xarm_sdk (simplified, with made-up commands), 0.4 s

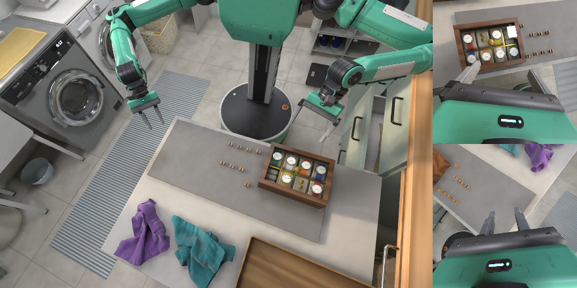R 666 -232 198, 43 45 -78, 72 -70 0, 43. L 510 320 215, 52 -18 -84, -33 -94 0, 110. Camera 944 240 884, -36 -27 -89, -39 91 -12
right.set_servo_cartesian([666.0, -231.8, 197.8, 179.9, -38.5, 46.0])
right.set_gripper_position(330)
left.set_servo_cartesian([510.0, 320.1, 214.8, -179.7, -33.3, -19.4])
left.set_gripper_position(847)

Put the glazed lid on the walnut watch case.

right.set_servo_cartesian([666.0, -231.6, 197.7, 180.0, -38.5, 46.0])
left.set_servo_cartesian([504.5, 319.3, 211.9, -179.8, -33.1, -19.6])
